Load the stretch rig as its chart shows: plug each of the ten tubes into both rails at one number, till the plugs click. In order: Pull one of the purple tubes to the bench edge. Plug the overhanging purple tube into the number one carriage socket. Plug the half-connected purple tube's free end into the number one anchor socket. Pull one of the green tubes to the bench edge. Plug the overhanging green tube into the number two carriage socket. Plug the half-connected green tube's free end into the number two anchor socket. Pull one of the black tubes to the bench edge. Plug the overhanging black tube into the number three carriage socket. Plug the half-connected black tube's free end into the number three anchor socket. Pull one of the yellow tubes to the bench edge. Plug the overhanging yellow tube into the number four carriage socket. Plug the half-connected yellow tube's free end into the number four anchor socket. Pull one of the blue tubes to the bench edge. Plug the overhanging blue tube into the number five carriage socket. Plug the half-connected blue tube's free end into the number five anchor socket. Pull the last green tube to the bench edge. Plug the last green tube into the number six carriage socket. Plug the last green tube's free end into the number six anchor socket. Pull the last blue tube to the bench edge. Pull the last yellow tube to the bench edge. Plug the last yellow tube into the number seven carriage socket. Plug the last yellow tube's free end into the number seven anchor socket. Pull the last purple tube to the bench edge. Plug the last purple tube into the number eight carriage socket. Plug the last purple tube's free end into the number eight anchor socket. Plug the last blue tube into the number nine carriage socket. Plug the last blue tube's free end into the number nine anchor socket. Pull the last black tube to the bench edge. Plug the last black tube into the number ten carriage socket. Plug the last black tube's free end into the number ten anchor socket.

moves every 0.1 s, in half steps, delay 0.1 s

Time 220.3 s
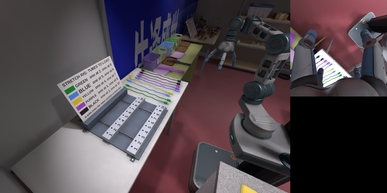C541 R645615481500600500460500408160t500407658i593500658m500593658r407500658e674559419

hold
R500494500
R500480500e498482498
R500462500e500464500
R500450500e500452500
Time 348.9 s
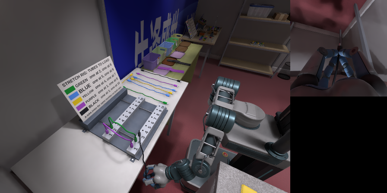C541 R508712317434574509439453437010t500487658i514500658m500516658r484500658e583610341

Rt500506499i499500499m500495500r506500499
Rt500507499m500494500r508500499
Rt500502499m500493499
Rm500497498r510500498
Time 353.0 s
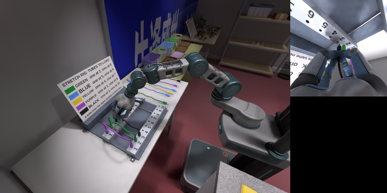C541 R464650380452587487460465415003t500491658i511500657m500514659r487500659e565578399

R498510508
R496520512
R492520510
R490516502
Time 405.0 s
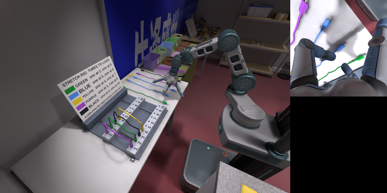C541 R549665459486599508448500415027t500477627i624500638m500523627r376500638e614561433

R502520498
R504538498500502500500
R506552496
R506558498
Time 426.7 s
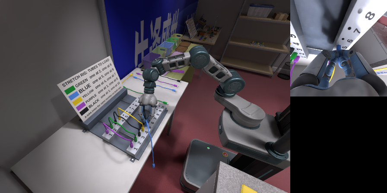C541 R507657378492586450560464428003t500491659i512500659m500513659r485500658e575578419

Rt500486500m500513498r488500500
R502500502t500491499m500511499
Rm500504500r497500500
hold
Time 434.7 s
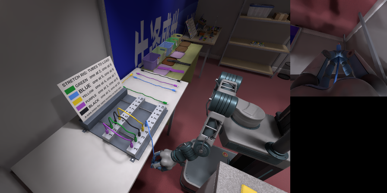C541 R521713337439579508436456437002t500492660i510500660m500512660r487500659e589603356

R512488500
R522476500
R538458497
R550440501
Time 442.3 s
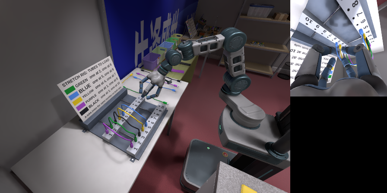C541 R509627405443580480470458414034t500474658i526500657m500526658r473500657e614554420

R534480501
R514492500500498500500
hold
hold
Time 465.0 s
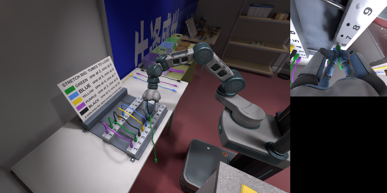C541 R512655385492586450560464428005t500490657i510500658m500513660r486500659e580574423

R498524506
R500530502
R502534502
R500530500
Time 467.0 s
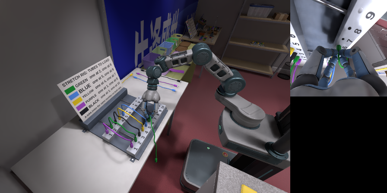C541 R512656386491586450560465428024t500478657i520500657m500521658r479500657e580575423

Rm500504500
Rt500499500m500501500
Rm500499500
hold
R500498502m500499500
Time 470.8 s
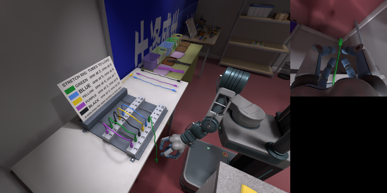C541 R534700347441580500443458430034t500474657i526500658m500526657r473500657e598588365

R484528480500520504500
R492514492
hold
R500500500500500502500
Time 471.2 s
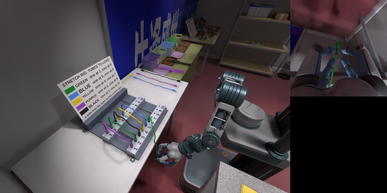C541 R531706343439579508435457437034t500474657i526500658m500526657r473500657e597594361

hold
hold
R494512508
R486522514
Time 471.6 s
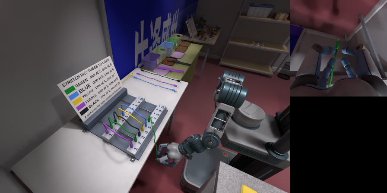C541 R530706343439579508436456437034t500474657i526500658m500526657r473500657e596594360

R482528512
R480524504
R482524502
R484522502
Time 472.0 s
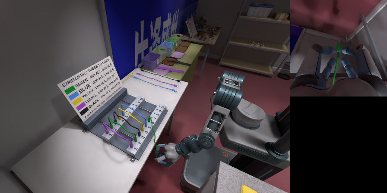C541 R527710345439579508436456437034t500474657i526500658m500526657r473500657e594598360

R490514502
hold
hold
hold
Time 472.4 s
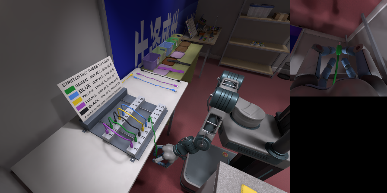C541 R525714346439579508436456437034t500474657i526500658m500526657r473500657e591601360

Rt500505500i494500500m500495500r504500500
hold
Rt500505500i494500500m500495500r505500500
Rt500505500i494500500m500495500r505500500
Rt500505500i494500500m500495500r505500500
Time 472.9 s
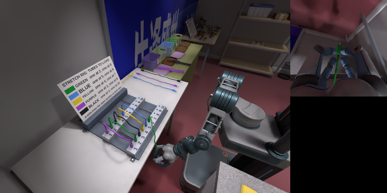C541 R525714346439579508436456437025t500479657i521500658m500522657r477500657e591601360

Rt500505500i494500500m500495500r505500500
Rt500505500i494500500m500495500r505500500
Rt500505500i494500500m500495500r505500500
Rt500505500i494500499m500495500r505500500
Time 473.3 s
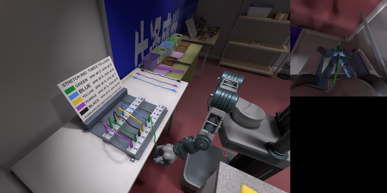C541 R525714346439579508436456437013t500485658i514500658m500516657r483500657e591601360

Rt500505500m500495500r505500500
Rt500506500i499500499m500494500r506500500
Rt500501499m500493499r507500499
Rm500492499r508500499
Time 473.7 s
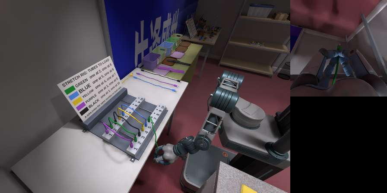C541 R525714346439579508436456437005t500489659i512500658m500513659r485500659e592601360

Rm500491498r505500498
Rt500507497i492500496m500490494r511500494
Rt500515493i481500489m500479486r523500486
Rt500520488i472500481m500469478r533500478
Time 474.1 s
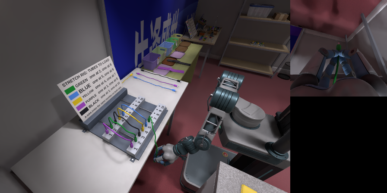C541 R525714346439579508436456437003t500489657i512500658m500512660r486500660e592601360

Rt500521487i471500479m500467476r534500476
Ri472500480m500468477
hold
Rr533500477
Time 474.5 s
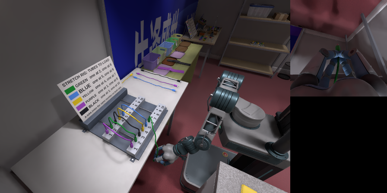C541 R525714346439579508436456437001t500491657i509500657m500511659r487500659e592601360

R500498500
R508490500
R518480500
R536462497
R548446499
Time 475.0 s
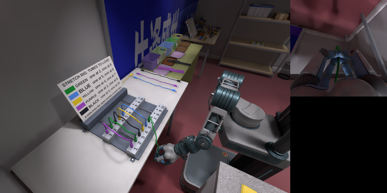C541 R527712346439579508436456437001t500491657i509500657m500511659r487500659e593599360

R556430507500496498500
R554418521502492496500e534410523
R547402539502486494500e531386551
R541392553502480492500e531376579
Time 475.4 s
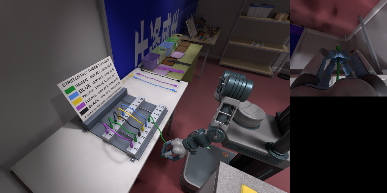C541 R539695348440580505438457434001t500491657i509500657m500511659r487500659e603578367

R537380571502474492500e542376613
R533376577502470490500
R521378582502470492500
R509384582500472492500
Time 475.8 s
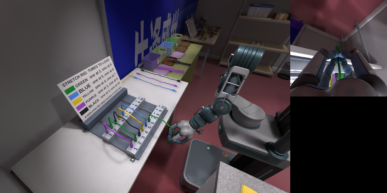C541 R546674360444582496448460425001t500491657i509500657m500511659r487500659e610559385

R483396580500478494500
R455408579500484496500
R423424579500490498500
R401436578500494500500
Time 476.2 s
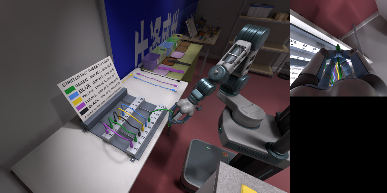C541 R544652376448584487459462417001t500491657i509500657m500511659r487500659e625549409

R387452574
R381464568500500498500
R377480560
R377494550502500498500
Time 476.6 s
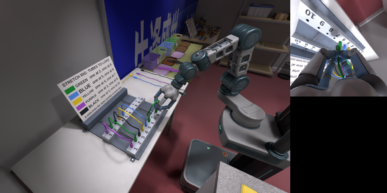C541 R518640393450585485461463416001t500491657i509500657m500511659r487500659e611552414

R377508542502500498500
R379516536502502498500e392556504
R381522534500502498500e394562506
R393526532500500498500
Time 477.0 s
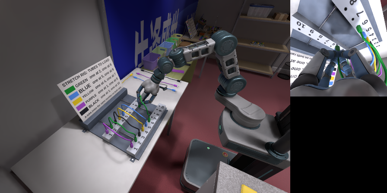C541 R496642401452587486460465415001t500491657i509500657m500511659r487500659e594559414

R426536519
R462542509
R488526502
hold
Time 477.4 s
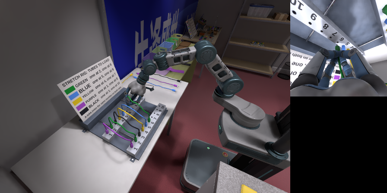C541 R480649406454588486460465415001t500491657i509500657m500511659r487500659e578570415

hold
R502500498
hold
hold
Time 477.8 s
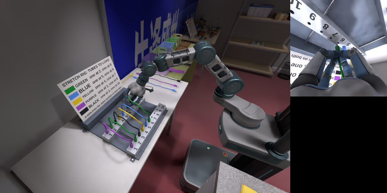C541 R480650406453587486460465415001t500491657i509500657m500511659r487500659e578570415

R498510494
R496518490
R492520490
R490516496
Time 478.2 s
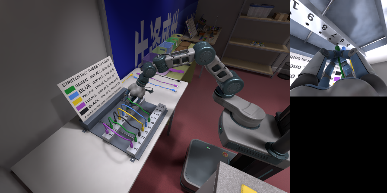C541 R479652405453587486460465415001t500491657i509500657m500511659r487500659e577571414

R490512504
R492514508
R494520508
R498530504
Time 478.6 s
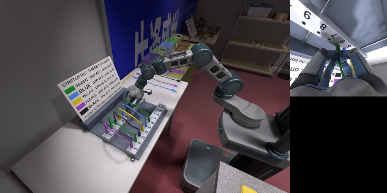C541 R477655405453587486460465415001t500491657i509500657m500511659r487500659e575573414

R500536502t500518489i475500483m500470479r530500480
R502538502t500514492i480500488m500475484r525500485
R502536502t500510495i486500492m500481489r519500489
Rt500506497i492500496m500487493r513500493
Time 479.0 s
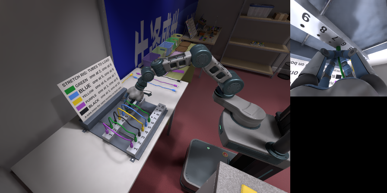C541 R477658406452587486460464415001t500491657i509500657m500512659r487500659e574574415

Rt500506498i493500496m500489494r512500494
hold
R502526500i492500496
R502520500t500506497m500488494
R502510500
R502500500
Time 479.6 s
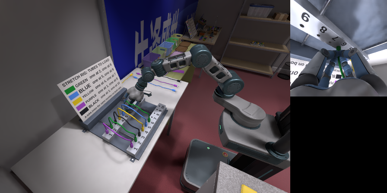C541 R477658406451586486460464416002t500491658i511500657m500512659r486500659e574574415

R502490500
R502488500
hold
Rt500507496i490500495m500486493r514500493
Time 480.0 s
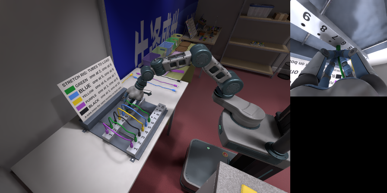C541 R477657405453587486460465415002t500491658i511500657m500512659r486500659e574573414

Rt500508496i489500494m500485492r515500492
Rt500509495i487500493m500484491r517500491
hold
Rt500503497i494500496m500491494r510500494
Rt500491499i506500499m500504497r497500497
Rt500486500i515500500m500513498r488500498
Rt500485501i515500501m500514499r487500499
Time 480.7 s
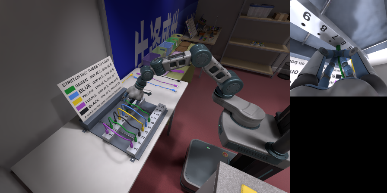C541 R477657405453587486460465415009t500486656i513500656m500515658r485500657e574573414

Rm500513500
R500502500m500509500r496500501
Rm500506500
hold
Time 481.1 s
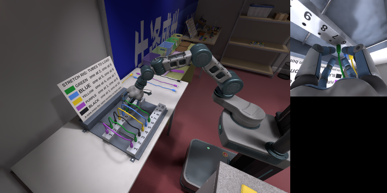C541 R477656406453587486460465415036t500474658i526500658m500529657r474500657e574573414

hold
Rm500499500
R504496502
R508490506m500498500
R516480514m500498500
R524472518m500497500
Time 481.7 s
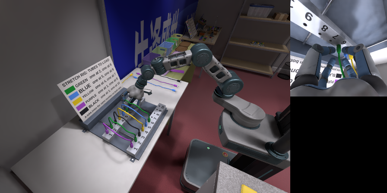C541 R478655406453587486460465415036t500474658i526500658m500529657r474500658e576572415

R532464519
R540458519m500498500
R558450519498498504500
R578442515498494508500
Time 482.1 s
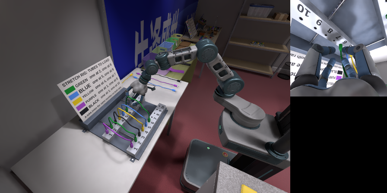C541 R485647410453587486460465415033t500474658i526500658m500526657r474500658e586565418

R596434512496492510500
R604432508496492510500
R604434506496492510500
R596440504496492508500
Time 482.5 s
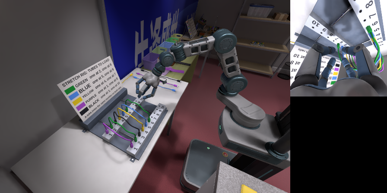C541 R502635413447583483466461414033t500474658i526500658m500526657r474500658e604556421

R572456505496494506500
R544472503
R520488500498498500500
hold
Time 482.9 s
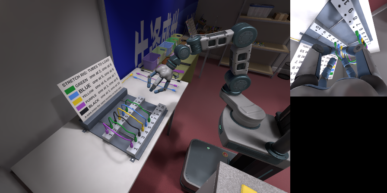C541 R518625413443580479472457414033t500474658i527500658m500526657r474500658e623550422

hold
hold
hold
Rt500499500r499500500
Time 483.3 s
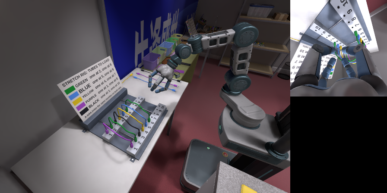C541 R518625413443580479472457414033t500474658i527500658m500526657r474500658e623550422

Rt500490503i514500504m500510503r485500504
Rt500469506i541500506m500531506r452500505
Rt500453504i571500496m500551504r424500493
Rt500446496i576500482m500552498r422500479
Rt500462494i558500476m500540494r446500476
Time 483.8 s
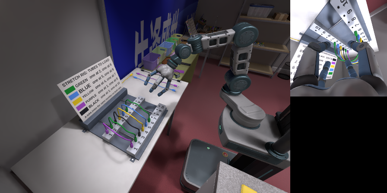C541 R518625413443580479472457414090t500444664i563500664m500553663r432500664e622550422

hold
Rt500494498i515500488r488500490
Ri506500495m500504499
R502500502t500506500i504500497m500495500
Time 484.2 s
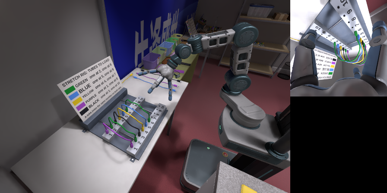C541 R518625413443580479472457414160t500406658i620500641m500592658r379500640e622550422

R506504508500500498500t500512500m500488500
R512508516502500496500t500511500
R520518528504502494500t500511499m500490499
R529526540506502492500t500511500m500490500
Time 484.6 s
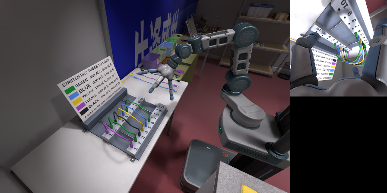C541 R520626416445581479471458414144t500418658i624500638m500582658r376500638e623550423

R537530547506502490500t500511500m500489500
R539532551506502488500t500512500m500488500
R539534551506504488500t500511500m500489500
R539534551506504488500t500511500m500489500
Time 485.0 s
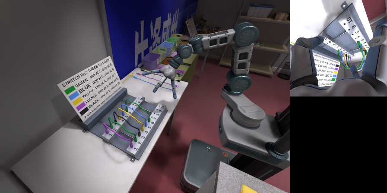C541 R527632424450585483467463413120t500431658i624500638m500571658r376500638e625550424

R539532551506504488500t500512500m500489500
R539532551506502488500t500512500m500489500e506508516
R539534551508502488500t500512500m500488500
R539534551508502488500t500512491m500488500
